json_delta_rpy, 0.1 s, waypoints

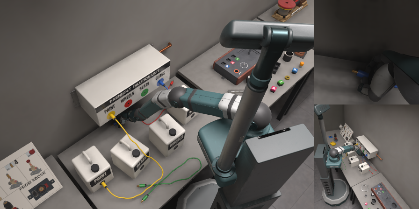R 557 500 -1, -8 50 -87, 99 15 0, 3, tips 19 33 107, 20 59 108, 6 43 67. Base. Camera -454 564 1469, 58 -18 -79, -30 -95 0

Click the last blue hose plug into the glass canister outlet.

{"arm": {"position": {"x": -6.5, "y": -10.3, "z": 24.0}, "rotation": {"roll": 0.2, "pitch": 0.1, "yaw": 0.1}, "grip": 0.00, "thumb": {"thumb_x": -0.9, "thumb_y": 9.4, "thumb_z": -5.3}, "index": {"index_x": 0.0, "index_y": -10.1, "index_z": -5.3}, "middle": {"middle_x": 0.0, "middle_y": 0.0, "middle_z": -4.0}}}
